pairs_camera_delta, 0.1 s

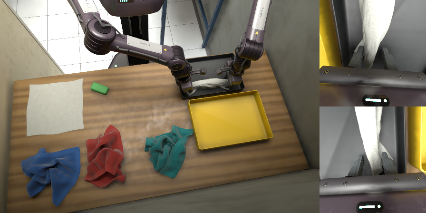R 148 -101 1090, 31 26 92, 14 94 -32, 40. L 338 -125 1107, -4 33 94, -15 -94 32, 40. Base. Camera 1012, 3 -33 -94

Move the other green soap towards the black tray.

R: position x=+0 y=-1 z=-1 | L: position x=+0 y=+0 z=+0
